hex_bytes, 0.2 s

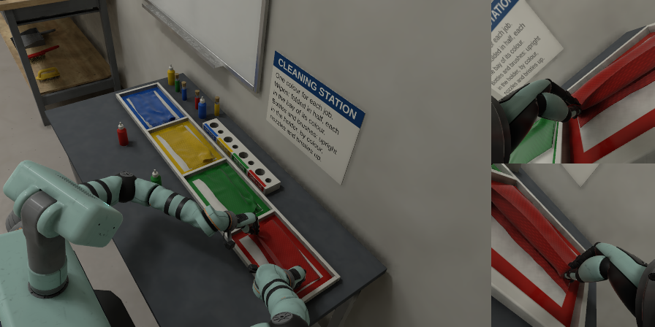R 211 1041 604, 12 98 13, 80 -17 57, 0, tips 14 39 105, 18 44 106, 3 37 104. L 97 1042 787, 35 93 9, -73 34 -59, 0, tips 13 -40 103, 18 -44 106, 3 -37 103. Base. Camera 1066, 5 68 73, 100 -7 0

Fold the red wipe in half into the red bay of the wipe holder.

8028507AD800800800FFF8008008008008008008008008008167AA7BD7C480B7F0FFF800800800800800800800800800800800800
